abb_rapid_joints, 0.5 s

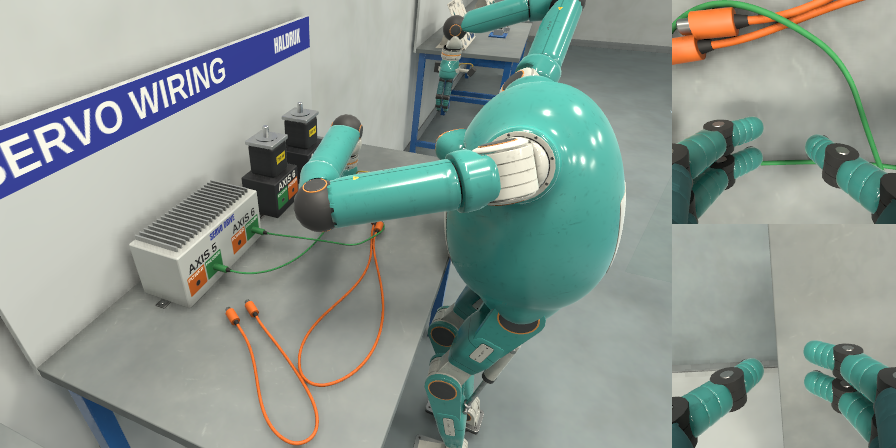R joints 51 131 -50 124 119 -71 -78, 266 -467 196, 1 1 -100, 0 100 1, 27, tips 0 -22 145, 12 21 147, -12 21 147. L joints 77 46 -63 115 80 -94 -11, 389 87 66, 2 -2 -100, 6 100 -1, 28, tips 0 23 145, 12 -22 146, -12 -22 146. Torso joints 480. Base. Camera 20 980 699, 33 -75 -57, -92 -40 0
T_ROB_R: MoveAbsJ [51.2,131.1,-50.4,123.7,119.3,-71.3,-77.6], vmax, fine, tool0;
T_ROB_R: g_MoveTo 26.6;
T_ROB_R: Set_thumb [0.0,-22.5,145.4];
T_ROB_R: Set_index [11.5,21.2,146.6];
T_ROB_R: Set_middle [-11.5,21.2,146.6];
T_ROB_L: MoveAbsJ [76.9,46.1,-63.3,114.8,79.7,-93.8,-11.1], vmax, fine, tool0;
T_ROB_L: g_MoveTo 28.0;
T_ROB_L: Set_thumb [0.0,23.1,145.3];
T_ROB_L: Set_index [11.5,-21.8,146.4];
T_ROB_L: Set_middle [-11.5,-22.0,146.5];
Set_torso [479.6];
Set_base [0.0,0.0,0.0];

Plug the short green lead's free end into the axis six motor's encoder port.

T_ROB_R: g_MoveTo 26.5;
T_ROB_R: Set_thumb [0.0,-22.4,145.4];
T_ROB_R: Set_index [11.5,21.2,146.9];
T_ROB_R: Set_middle [-11.5,21.2,146.9];
T_ROB_L: MoveAbsJ [79.6,35.9,-65.6,108.5,77.7,-94.4,-7.0], vmax, fine, tool0;
T_ROB_L: g_MoveTo 27.6;
T_ROB_L: Set_thumb [0.0,23.0,145.2];
T_ROB_L: Set_index [11.5,-21.6,146.3];
T_ROB_L: Set_middle [-11.5,-22.6,147.1];
Set_base [0.0,-0.1,0.0];
